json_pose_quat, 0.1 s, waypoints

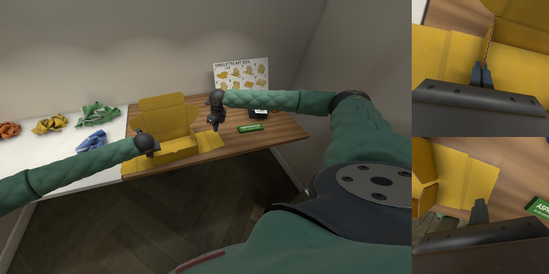R 685 -406 78, 0 1 -100, 36 -93 -1, 0. L 743 -38 33, 49 -7 -87, -14 -99 0, 3. Camera 134 -43 716, 60 -33 -73, -48 -88 0
{"right": {"position": [0.685, -0.406, 0.078], "rotation": [0.003, -0.984, -0.181, 0.000], "gripper": 0.000}, "left": {"position": [0.743, -0.038, 0.033], "rotation": [0.018, 0.964, -0.068, 0.258], "gripper": 0.003}}

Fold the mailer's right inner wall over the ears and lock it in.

{"right": {"position": [0.679, -0.451, 0.047], "rotation": [0.001, -0.998, 0.062, 0.002]}, "left": {"position": [0.743, -0.038, 0.032], "rotation": [0.020, 0.963, -0.067, 0.259], "gripper": 0.000}}
